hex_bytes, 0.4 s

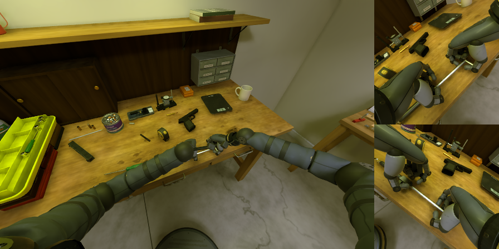R 134 619 399, -21 97 -15, -56 0 83, 7, tips 17 31 107, 18 62 108, 7 44 75, -9 40 66, -21 39 59. L 45 604 371, 24 97 1, 5 0 -100, 11, tips 17 -28 106, 18 -65 107, 7 -44 74, -10 -40 66, -22 -39 60. Head 3 46. Camera 615, 0 72 69, 100 0 0

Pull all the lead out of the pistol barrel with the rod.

800800800800800800FFF81A8AC7938267567938007FF7D98007FF7D98038017DE7F17EC88D7FA800820F277FD7DB7FC80384A802800800800800800800800800800800800
